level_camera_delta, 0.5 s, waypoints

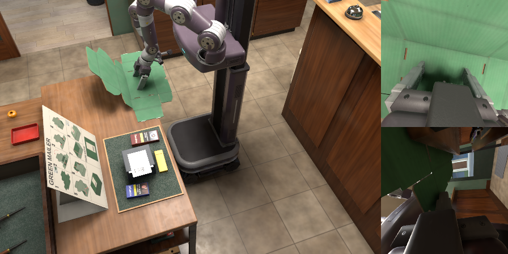R -164 1285 1464, 27 -25 -93, 7 97 -24, 0. L -271 1250 1312, -39 91 -13, -30 0 95, 94. Base. Camera 1270, 0 78 63, 100 0 0

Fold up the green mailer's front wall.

R501458486508519501500 L500504498498500499500 B500500500
